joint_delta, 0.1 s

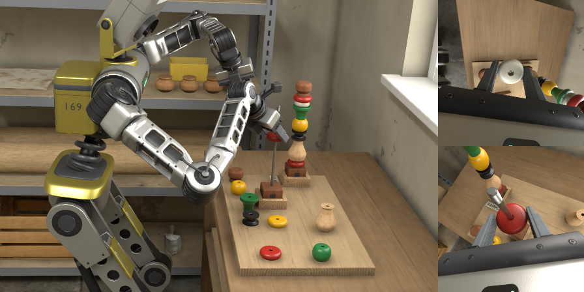R joints 57 26 -48 116 -130 83 24, 482 -14 241, 51 49 -70, 69 -73 0, 54. L joints 110 51 -92 128 -95 102 -18, 395 216 270, 34 24 -91, 94 -7 34, 44. Torso joints 366. Base. Camera 311 -1813 921, 1 93 -37, 100 1 5

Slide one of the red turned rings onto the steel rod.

R428515476499443439482490 L501500501500501501500490 T499 B500500500
